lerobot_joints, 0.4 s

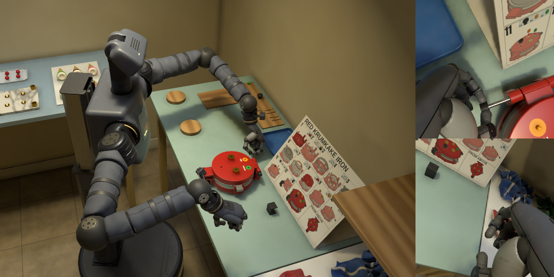R joints 110 93 -99 121 83 -65 19, 451 -397 182, 0 1 -100, 98 18 0, 12, tips 18 28 107, 17 66 108, 7 43 74, -10 40 66, -21 39 59. L joints 88 40 -101 95 88 -56 85, 547 85 50, -35 -55 -75, -81 -22 54, 4, tips 18 -33 106, 18 -59 108, 6 -45 62, -10 -43 56, -22 -42 51. Torso joints 685. Base. Camera 373 -1249 1295, 0 75 -66, 100 4 4
{"right_j1.pos": 109.6, "right_j2.pos": 93.4, "right_j3.pos": -98.7, "right_j4.pos": 120.5, "right_j5.pos": 83.4, "right_j6.pos": -64.5, "right_j7.pos": 19.1, "right_grip.pos": 13, "right_thumb_x.pos": 17.6, "right_thumb_y.pos": 27.6, "right_thumb_z.pos": 106.6, "right_index_x.pos": 17.5, "right_index_y.pos": 66.3, "right_index_z.pos": 108.0, "right_middle_x.pos": 6.6, "right_middle_y.pos": 43.4, "right_middle_z.pos": 74.0, "right_ring_x.pos": -10.3, "right_ring_y.pos": 40.2, "right_ring_z.pos": 65.8, "right_little_x.pos": -21.5, "right_little_y.pos": 38.6, "right_little_z.pos": 59.3, "left_j1.pos": 88.2, "left_j2.pos": 39.8, "left_j3.pos": -100.9, "left_j4.pos": 94.8, "left_j5.pos": 88.1, "left_j6.pos": -56.0, "left_j7.pos": 85.4, "left_grip.pos": 4, "left_thumb_x.pos": 17.5, "left_thumb_y.pos": -33.2, "left_thumb_z.pos": 106.4, "left_index_x.pos": 18.2, "left_index_y.pos": -58.9, "left_index_z.pos": 108.4, "left_middle_x.pos": 6.4, "left_middle_y.pos": -45.2, "left_middle_z.pos": 62.4, "left_ring_x.pos": -10.0, "left_ring_y.pos": -43.2, "left_ring_z.pos": 55.8, "left_little_x.pos": -21.9, "left_little_y.pos": -42.1, "left_little_z.pos": 50.8, "t1.pos": 684.8, "forward.pos": 0.0, "left.pos": 0.0, "turn_left.pos": 0.0}

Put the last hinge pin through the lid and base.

{"right_j1.pos": 109.6, "right_j2.pos": 93.4, "right_j3.pos": -98.7, "right_j4.pos": 120.5, "right_j5.pos": 83.5, "right_j6.pos": -64.5, "right_j7.pos": 19.1, "right_grip.pos": 13, "right_thumb_x.pos": 17.6, "right_thumb_y.pos": 26.9, "right_thumb_z.pos": 106.7, "right_index_x.pos": 18.1, "right_index_y.pos": 67.1, "right_index_z.pos": 108.0, "right_middle_x.pos": 6.6, "right_middle_y.pos": 43.2, "right_middle_z.pos": 73.3, "right_ring_x.pos": -9.9, "right_ring_y.pos": 39.9, "right_ring_z.pos": 65.5, "right_little_x.pos": -21.1, "right_little_y.pos": 38.5, "right_little_z.pos": 58.6, "left_j1.pos": 87.8, "left_j2.pos": 39.2, "left_j3.pos": -100.6, "left_j4.pos": 93.9, "left_j5.pos": 88.9, "left_j6.pos": -56.0, "left_j7.pos": 84.9, "left_grip.pos": 0, "left_thumb_x.pos": 17.2, "left_thumb_y.pos": -39.1, "left_thumb_z.pos": 103.2, "left_index_x.pos": 20.2, "left_index_y.pos": -50.7, "left_index_z.pos": 104.0, "left_middle_x.pos": 6.4, "left_middle_y.pos": -44.4, "left_middle_z.pos": 62.9, "left_ring_x.pos": -10.1, "left_ring_y.pos": -43.4, "left_ring_z.pos": 55.7, "left_little_x.pos": -21.2, "left_little_y.pos": -41.2, "left_little_z.pos": 51.4, "t1.pos": 684.8, "forward.pos": 0.0, "left.pos": 0.0, "turn_left.pos": 0.0}
